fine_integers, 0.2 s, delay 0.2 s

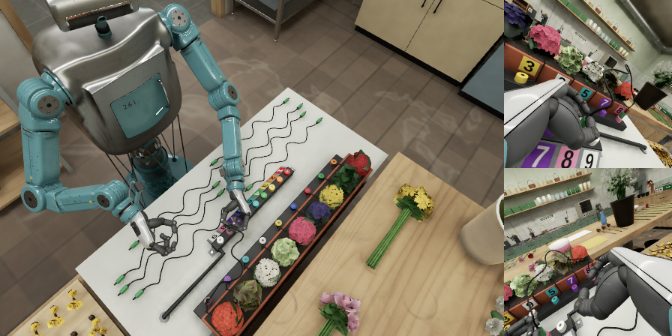R 562 -226 1028, 61 62 -50, 71 -71 0, 12, tips 18 28 106, 18 65 107, 7 44 74. L 627 -86 929, 17 -96 -22, -98 -18 0, 1, tips 17 -35 106, 19 -58 108, 6 -44 74. Base. Camera 875 -326 1945, -30 40 -87, 74 67 5
56175,-22637,102819,-22408,-9264,-12988,1162,1772,2811,10616,1765,6550,10742,664,4397,7394,62750,-8626,92911,15178,-12674,12123,118,1737,-3486,10621,1854,-5840,10783,629,-4368,7370,0,0,0

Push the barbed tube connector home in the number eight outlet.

56176,-22624,102812,-22407,-9265,-12987,1202,1768,2819,10614,1734,6584,10733,664,4401,7408,62723,-8472,92625,15183,-12672,12123,0,1732,-3837,10624,1860,-5046,10806,625,-4383,7399,4,0,1
